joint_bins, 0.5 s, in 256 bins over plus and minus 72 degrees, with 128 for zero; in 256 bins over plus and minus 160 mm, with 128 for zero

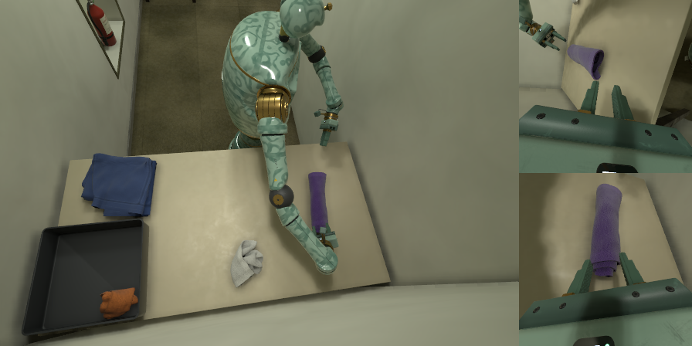R joints 24 52 4 41 141 -137 -105, 358 -524 87, 7 77 -64, 85 29 44, 48. L joints 46 25 -79 95 99 -40 -121, 355 -84 81, -8 -85 -52, -15 52 -84, 25. Torso joints 385. Base. Camera 20 -831 1186, 3 43 -90, 99 14 10

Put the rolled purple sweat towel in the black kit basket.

129 129 125 129 128 129 135 112 128 128 128 128 128 128 128 57 128 128 128 128
